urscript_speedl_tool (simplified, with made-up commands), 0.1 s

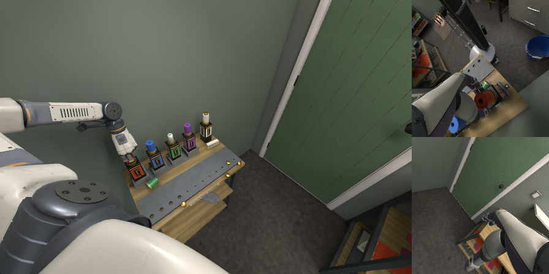R 586 373 -4, 0 100 0, 53 0 85, 96, tips 15 -12 123, 21 106 124, 4 106 125, -13 107 122, -28 104 102. L -367 530 436, -20 93 32, -50 -38 78, 35, tips 15 -21 124, 24 -71 125, 6 -71 125, -10 -43 56, -22 -42 51. Base. Head 32 44. Camera 765, 0 69 72, 100 0 0

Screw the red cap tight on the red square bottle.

right: speedl(in_tool([0.000, 0.000, 0.000, 0.00, 0.00, 0.00]), a=5)
right: rq_move(0)
right: set_thumb([0.000, 0.000, 0.000])
right: set_index([0.000, 0.000, 0.000])
right: set_middle([0.000, 0.000, 0.000])
right: set_ring([0.000, 0.000, 0.000])
right: set_little([0.000, 0.000, 0.000])
left: speedl(in_tool([0.004, -0.004, 0.000, 0.01, -0.78, 1.94]), a=5)
left: rq_move(202)
left: set_thumb([0.000, 0.000, 0.000])
left: set_index([0.000, 0.000, 0.000])
left: set_middle([0.000, 0.000, 0.000])
left: set_ring([0.000, 0.000, 0.000])
left: set_little([0.000, 0.000, 0.000])
set_base([0.000, 0.000, 0.00])
set_head([0.00, 0.00])
